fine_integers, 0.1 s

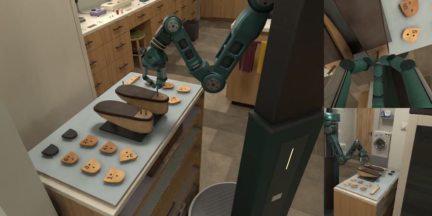R 252 316 166, -1 0 -100, -16 -99 0, 7, tips 0 -11 152, 11 6 152, -10 6 152. Base. Camera -594 615 664, 77 -29 -57, -38 -92 -5
25235,31567,16622,31311,-2476,-91,700,0,-1141,15180,1081,624,15209,-997,575,15243,0,0,0

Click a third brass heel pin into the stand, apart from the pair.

25236,31577,16513,31315,-2477,-85,0,0,-741,15280,681,424,15209,-597,375,15243,-5,0,0
